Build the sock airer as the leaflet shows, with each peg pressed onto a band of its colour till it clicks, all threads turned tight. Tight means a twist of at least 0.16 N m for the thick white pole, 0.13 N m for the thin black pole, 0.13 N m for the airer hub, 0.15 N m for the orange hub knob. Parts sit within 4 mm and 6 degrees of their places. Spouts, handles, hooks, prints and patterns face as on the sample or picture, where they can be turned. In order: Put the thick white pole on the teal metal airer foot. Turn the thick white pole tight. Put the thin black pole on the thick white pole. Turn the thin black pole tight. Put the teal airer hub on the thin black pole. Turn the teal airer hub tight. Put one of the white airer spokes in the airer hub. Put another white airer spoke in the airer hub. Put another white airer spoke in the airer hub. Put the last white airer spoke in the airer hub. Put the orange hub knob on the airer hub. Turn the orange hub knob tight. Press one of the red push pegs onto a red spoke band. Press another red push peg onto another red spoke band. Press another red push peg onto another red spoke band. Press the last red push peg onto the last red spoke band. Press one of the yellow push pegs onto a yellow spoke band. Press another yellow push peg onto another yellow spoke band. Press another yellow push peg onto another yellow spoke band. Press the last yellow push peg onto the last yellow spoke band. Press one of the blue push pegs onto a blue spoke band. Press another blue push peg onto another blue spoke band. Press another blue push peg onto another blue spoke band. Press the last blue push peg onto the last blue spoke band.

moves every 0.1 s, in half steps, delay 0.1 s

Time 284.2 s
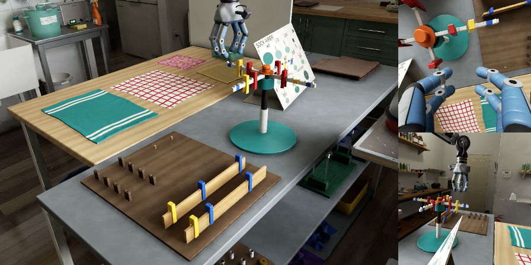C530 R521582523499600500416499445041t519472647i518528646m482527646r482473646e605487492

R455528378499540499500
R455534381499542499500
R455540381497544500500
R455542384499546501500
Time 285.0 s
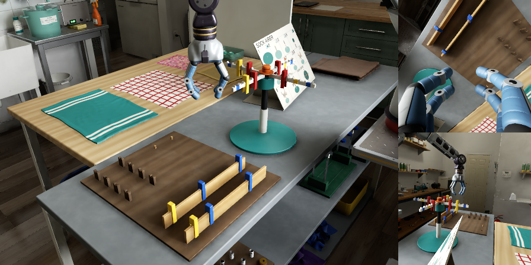C530 R501597473500600501400500505041t519472647i518528646m482527646r482473646e588496473

R459556388500542500500
R458560390499542501500
R458562392499542501500
R461568395500540500500
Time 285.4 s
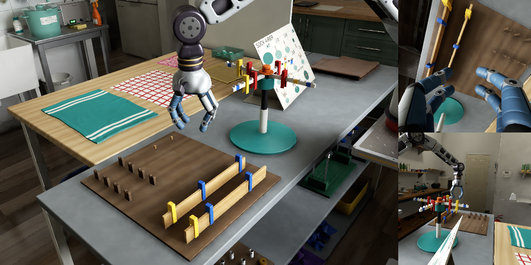C530 R492609449500600501406500535041t519472647i518528646m482527646r482473646e577508462

R461574398500536500500
R465580405499532501500
R469584418499528501500
R479572445499520501500
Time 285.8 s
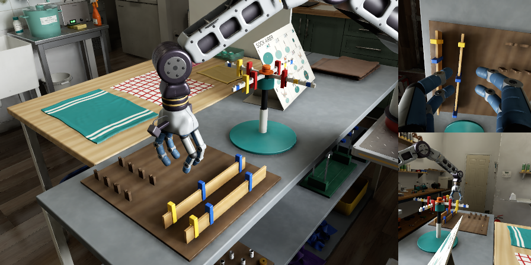C530 R484624428501600501419500559041t519472647i518528646m482527646r482473646e567524450

R489554472500512500500
R497528492499506501500
hold
hold
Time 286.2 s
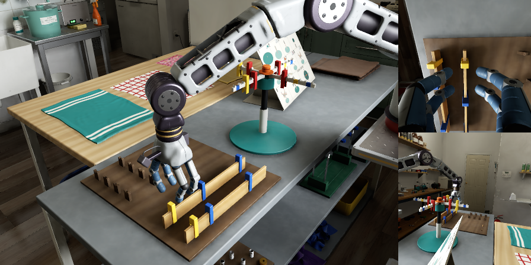C530 R481636420501600500426500567041t519472647i518528646m482527646r482473646e563535445

hold
R499516501501500501500t500502500i500499501m500499501r500501501
R497532500t500505500i500496501m500496501r500504501
R499542501t500505500r500505500
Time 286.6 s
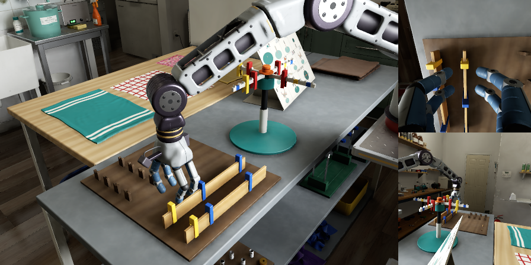C530 R481637420500600500426500567040t519472647i518528646m482527646r482473647e563535445

R499538501t500505500i500494500m500494500r500506500
R499524501t500505500i500494500m500494500r500506500
R500510500t500505500i500494500m500494500r500506500
R500502500t500505500i500494500m500494500r500506500
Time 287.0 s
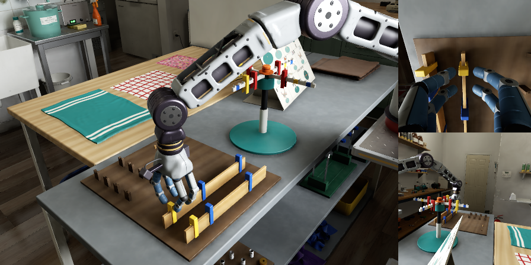C530 R480644420500600501426499567028t519479647i518522647m482521647r482479647e561539445

R500502500500502500500t500505500i500494500m500494500r500506500
R500504500t500505500i500494500m500494500r500506500
Rt500503500i500494500m500494500r500506500
R500502500500498500500t500507497i500490496m500491496r500509496
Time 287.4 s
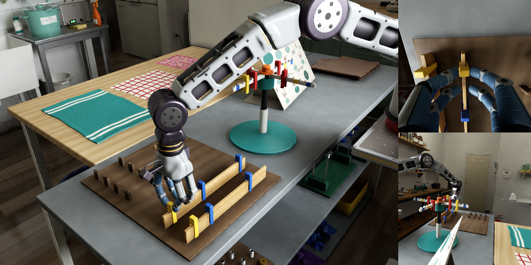C530 R480645420500600501427499568016t519484647i518516647m482514647r482486647e561539445

R500502500500496500500t500520490i500472485m500474485r500526485
Rt500530482i500459472m500464474r500536474
R500498500t500530482i500459472m500468477r500532477
R500482500t500531481i500457469m500466475r500534475
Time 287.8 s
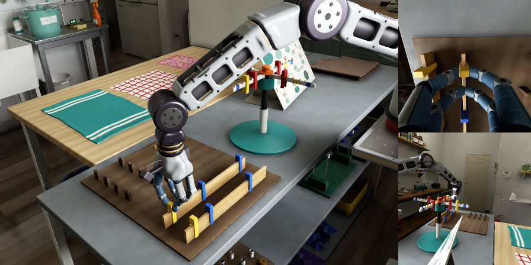C530 R480645420500600501425499567012t519486646i518514646m482505643r482495643e561539445

R500458500t500532481i500456468m500465474r500535474
R504432504500504500500t500532480i500455467r500535473
R513412510500512500500m500465473
R534402528500522500500
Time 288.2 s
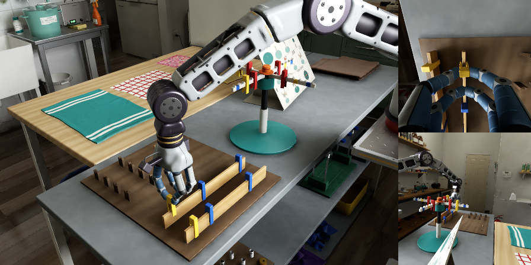C530 R481637421499600501426499567011t519487646i518514646m482505643r482496643e563535445

R557404548500530500500
R575412564500538500500
R586424569501542499500
R590436576501544499500
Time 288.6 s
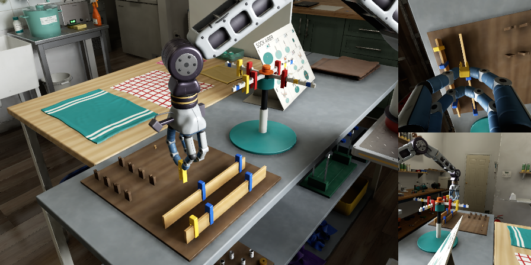C530 R491618429499600500442499581011t519487646i518514646m482505642r482496643e574514452

R593442579501548499500
R595446581500550497500
R596450579500552497500
R596454582501552499500
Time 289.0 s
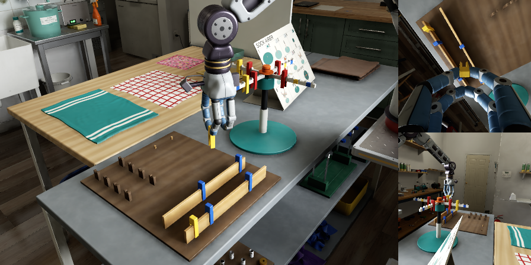C530 R511605446499600500472499596011t519487646i518514646m482505642r482496643e591495461

R596456582501552499500
R596460582501552499500
R599462582500552497500
R599462582500552497500
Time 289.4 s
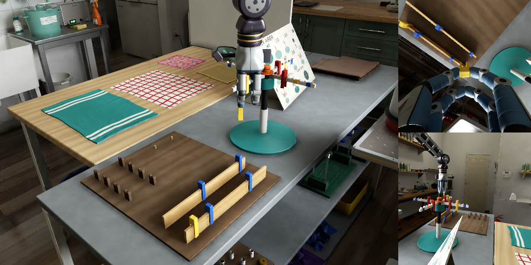C530 R532596463499600500510500599011t519487646i518514646m482505642r482496643e611482470

R597464584501550499500
R599466585501546499500
R599466585501544499500
R597468584500540497500
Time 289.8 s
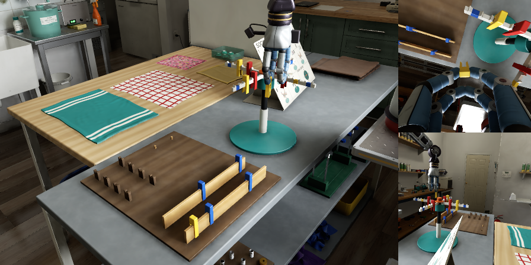C530 R553588480500600500545500589011t519487646i518514646m482505642r482496643e633475475

R593470579501534499500
R578476567501526499500
R558482550501518499500
R528492528
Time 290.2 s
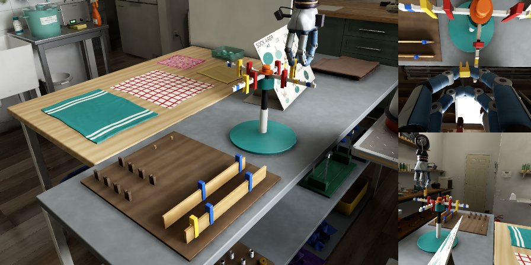C530 R573582496500600500566500575011t519487646i518514646m482505642r482496643e652473475

R510498510501502499500
R499500501
hold
hold
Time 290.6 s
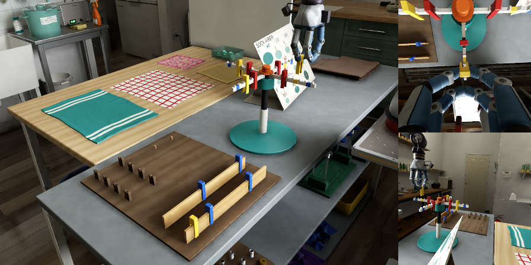C530 R577581499500600500569500572011t519487646i518514646m482505642r482496643e655473474

hold
R496514504501500496500
R492530508503500494500
R492544506
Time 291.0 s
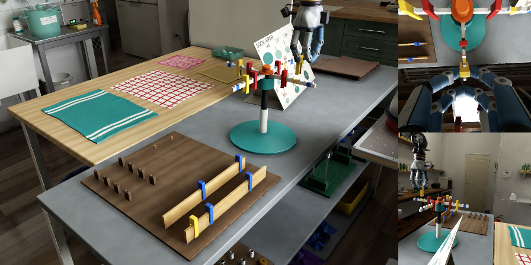C530 R576583500502600501569498572011t519487646i518514646m482505642r482496643e654473475

R499546501501500499500
R500540500
R500532500
R500526500t500531481i500455466
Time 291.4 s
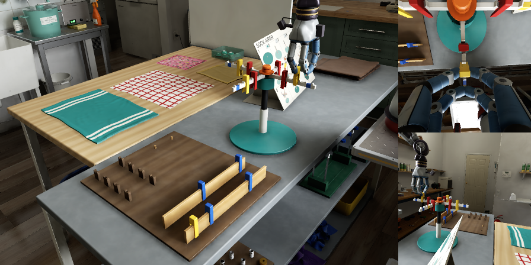C530 R575592500503600502569496572011t519487645i518514646m482505642r482496643e646473477

R499524501
R501524501
R500520500
R500512500
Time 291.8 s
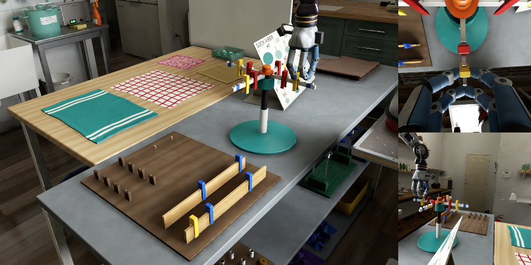C530 R575596500503600502569497572011t518487645i518514646m482505642r482496643e643473478

hold
hold
hold
R499504501t500524487i500463477m500472481r500528481
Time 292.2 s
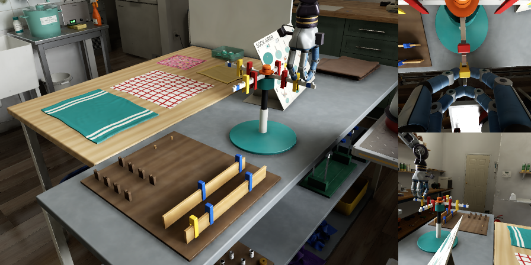C530 R576596500503600502569497572011t518487645i518514646m482505642r482496643e643473478

R499502501t500509497i500486495m500489495r500511495
R499500501t500499500i500499500m500499500r500500501
R499498501i500501500m500501500r500499500
R500496500
R500492500t500500499m500500499r500500499
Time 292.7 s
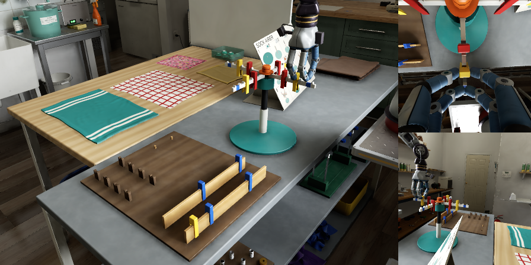C530 R575596500503600502569497572016t518485646i518516647m482507644r482493644e643473478

R500476500t500498499i500501499m500502499r500498499
R497460497500498500500t500493500i500506499m500509501r500491501
R487448484500492500500t500487501i500511500m500515503r500484503
R470448467500484500500i500511501m500517503r500483503
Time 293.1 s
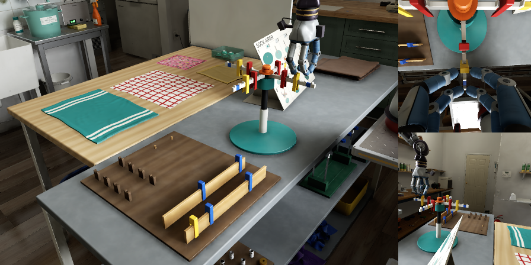C530 R575590500503600502568497573024t518480645i518519646m482512644r482488644e646473477

R449468441499476499500t500494501i500507501r500487502
R431494419497468500500m500507501
R420520408497462500500m500504501
R420532405499460501500
